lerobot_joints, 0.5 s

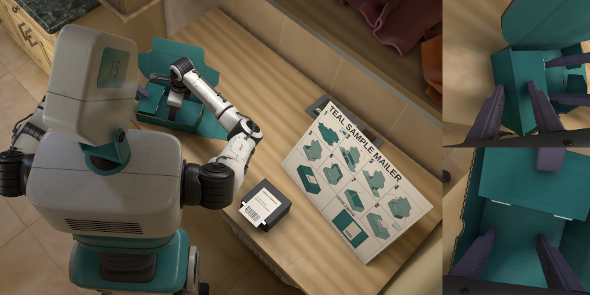R joints 52 17 -58 77 57 -89 -37, 516 -65 17, 2 17 -98, 99 -11 0, 63. L joints 42 18 -32 74 69 -83 18, 547 49 66, 5 -64 -77, -16 -77 62, 38. Torso joints 396. Base. Camera -417 -262 1430, 49 1 -87, 6 -100 2
{"right_j1.pos": 52.3, "right_j2.pos": 17.2, "right_j3.pos": -57.8, "right_j4.pos": 76.6, "right_j5.pos": 56.7, "right_j6.pos": -89.3, "right_j7.pos": -36.8, "right_grip.pos": 50, "left_j1.pos": 42.3, "left_j2.pos": 17.8, "left_j3.pos": -32.5, "left_j4.pos": 73.8, "left_j5.pos": 68.8, "left_j6.pos": -83.1, "left_j7.pos": 18.2, "left_grip.pos": 30, "t1.pos": 395.5, "forward.pos": 0.0, "left.pos": 0.0, "turn_left.pos": 0.0}

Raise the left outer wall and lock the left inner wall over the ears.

{"right_j1.pos": 51.6, "right_j2.pos": 17.0, "right_j3.pos": -58.2, "right_j4.pos": 75.5, "right_j5.pos": 56.3, "right_j6.pos": -88.0, "right_j7.pos": -37.5, "right_grip.pos": 50, "left_j1.pos": 51.3, "left_j2.pos": 11.6, "left_j3.pos": -43.8, "left_j4.pos": 70.3, "left_j5.pos": 54.8, "left_j6.pos": -88.0, "left_j7.pos": 27.0, "left_grip.pos": 30, "t1.pos": 394.6, "forward.pos": 0.0, "left.pos": -0.1, "turn_left.pos": 0.0}
